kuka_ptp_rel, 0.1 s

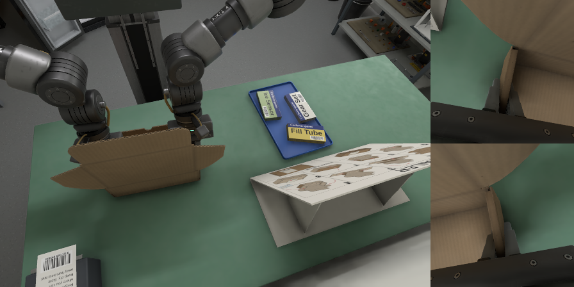R joints 97 12 -120 99 -60 -22 -3, 579 -112 28, 41 -2 -91, -2 -100 1, 9. L joints 98 13 -120 101 -59 -23 -5, 584 118 39, 43 0 -90, -1 -100 -1, 10. Torso joints 742. Base. Camera 872 77 629, -47 16 -87, 25 97 4

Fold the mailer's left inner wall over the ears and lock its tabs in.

R: PTP_REL {A1 0.03, A2 -0.05, A3 0.01, A4 0.05, A5 -0.08, A6 -0.01, A7 0.11}
R: GRIP(6.4)
L: PTP_REL {A1 -0.11, A2 -1.82, A3 -0.62, A4 -1.01, A5 -2.02, A6 0.10, A7 1.02}
L: GRIP(23.9)
